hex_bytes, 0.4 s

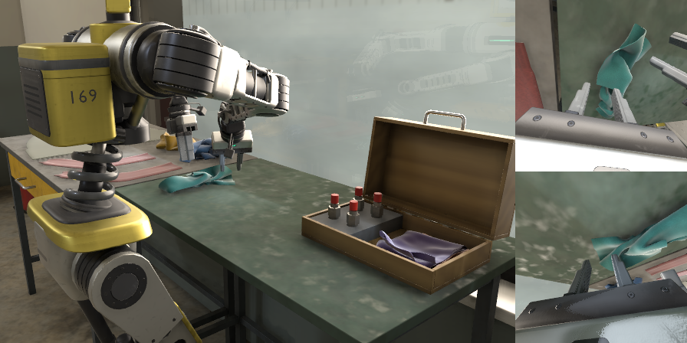R -85 390 1396, -9 86 50, -98 0 -18, 38. L -218 369 1439, 13 97 -20, 54 -24 -80, 40. Base. Camera 1207, 0 28 96, 100 1 0

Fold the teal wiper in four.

8218088577DB7887DAAF48207C68506BC8057CCA2E800800800
